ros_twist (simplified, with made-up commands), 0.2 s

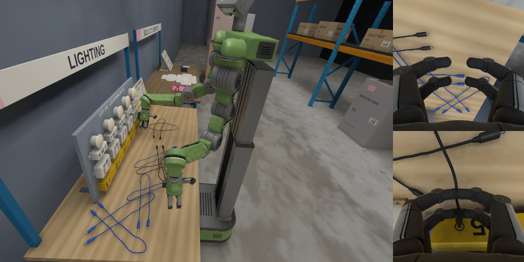R 580 -229 830, 14 0 -99, 0 100 0, 0, tips 19 -7 129, 18 3 129, -18 10 128, -18 -10 128. L 272 489 918, 0 -1 -100, -17 98 -1, 22, tips 18 19 130, 18 -19 131, -18 -19 131, -18 19 131. Base. Camera 239 1014 1636, -5 -84 -54, -100 0 10

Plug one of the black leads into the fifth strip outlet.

right_twist: {linear: {x: 0.017, y: -0.001, z: -0.001}, angular: {x: 0.00, y: 0.00, z: 0.00}}
right_gripper: {position: 0.000}
right_thumb: {thumb_x: 0.000, thumb_y: 0.000, thumb_z: 0.000}
right_index: {index_x: 0.000, index_y: 0.000, index_z: 0.000}
right_middle: {middle_x: 0.000, middle_y: 0.000, middle_z: 0.000}
right_ring: {ring_x: 0.000, ring_y: 0.000, ring_z: 0.000}
left_twist: {linear: {x: 0.000, y: 0.000, z: 0.000}, angular: {x: 0.00, y: 0.00, z: 0.00}}
left_gripper: {position: 0.022}
left_thumb: {thumb_x: 0.000, thumb_y: 0.000, thumb_z: 0.000}
left_index: {index_x: 0.000, index_y: 0.000, index_z: 0.000}
left_middle: {middle_x: 0.000, middle_y: 0.000, middle_z: 0.000}
left_ring: {ring_x: 0.000, ring_y: 0.000, ring_z: 0.000}
cmd_vel: {linear: {x: 0.000, y: 0.000}, angular: {z: 0.00}}
